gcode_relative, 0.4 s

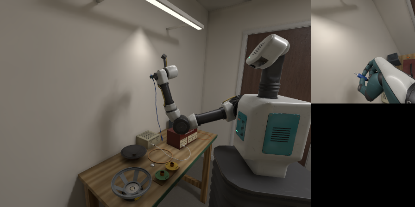R 539 -368 608, 91 -32 -26, -33 -94 -1, 0, tips 18 35 106, 19 55 108, 6 45 63, -10 43 56, -22 42 51. Base. Camera 328 620 646, 17 -96 -22, -98 -18 0

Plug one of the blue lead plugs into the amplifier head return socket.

G91 G1 X0.0 Y0.0 Z0.0 A0.0 B0.0 C0.0 S0.1
M100 (thumb) -1.3 -0.1 0.1
M100 (index) 0.0 -0.3 -1.2
